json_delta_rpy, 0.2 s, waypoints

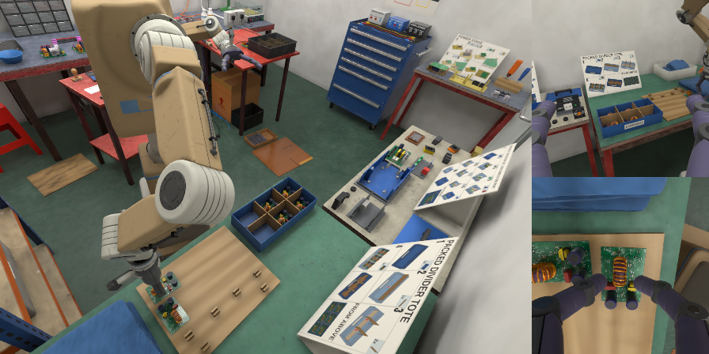R -128 -466 62, 1 0 -100, -29 96 0, 26, tips 0 -22 146, 0 21 146. L 348 105 386, 0 -100 -7, -100 0 -1, 126, tips 0 75 146, 0 -74 147. Base. Camera -58 -823 812, 38 59 -71, 89 -43 12

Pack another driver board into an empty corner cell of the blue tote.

{"right": {"position": {"x": 0.6, "y": 0.2, "z": -12.1}, "rotation": {"roll": -0.1, "pitch": 0.1, "yaw": 0.0}, "thumb": {"thumb_x": 0.0, "thumb_y": 0.4, "thumb_z": 0.0}, "index": {"index_x": 0.0, "index_y": 0.1, "index_z": -0.1}}, "left": {"position": {"x": 0.1, "y": 0.0, "z": 0.0}, "rotation": {"roll": -0.1, "pitch": -0.1, "yaw": 0.0}}, "base": {"forward": 0.0, "left": -0.1, "turn_left": 0.0}}
